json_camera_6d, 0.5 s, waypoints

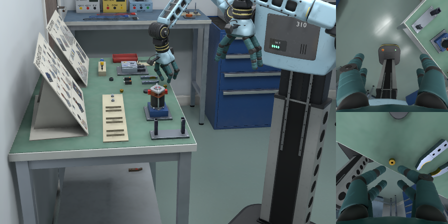R 1 -153 1895, 18 82 55, -69 -30 66, 24, tips 19 -20 131, 19 20 131, -19 20 131, -19 -20 131. L 222 -163 1356, -1 92 40, -80 -25 55, 112, tips 19 66 131, 19 -66 131, -19 -66 131, -19 66 131. Base. Camera 657, 2 -92 -40
{"right": {"position": [0.001, -0.153, 1.895], "rotation": [-0.705, 0.493, -0.510, -0.688, -0.297, 0.662], "gripper": 0.024, "thumb": [0.019, -0.020, 0.131], "index": [0.019, 0.020, 0.131], "middle": [-0.019, 0.020, 0.131], "ring": [-0.019, -0.020, 0.131]}, "left": {"position": [0.222, -0.163, 1.356], "rotation": [-0.603, 0.309, -0.736, -0.798, -0.250, 0.549], "gripper": 0.112, "thumb": [0.019, 0.066, 0.131], "index": [0.019, -0.066, 0.131], "middle": [-0.019, -0.066, 0.131], "ring": [-0.019, 0.066, 0.131]}, "base": [0.000, 0.000, 0.000]}

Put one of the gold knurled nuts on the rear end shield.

{"right": {"position": [0.000, -0.131, 1.906], "rotation": [-0.709, 0.482, -0.515, -0.686, -0.300, 0.663], "gripper": 0.024, "thumb": [0.019, -0.020, 0.131], "index": [0.019, 0.020, 0.131], "middle": [-0.019, 0.021, 0.131], "ring": [-0.019, -0.021, 0.131]}, "left": {"position": [0.222, -0.163, 1.356], "rotation": [-0.603, 0.308, -0.736, -0.798, -0.250, 0.549], "gripper": 0.112, "thumb": [0.019, 0.066, 0.131], "index": [0.019, -0.066, 0.131], "middle": [-0.019, -0.066, 0.131], "ring": [-0.019, 0.066, 0.131]}, "base": [0.000, 0.000, 0.000]}
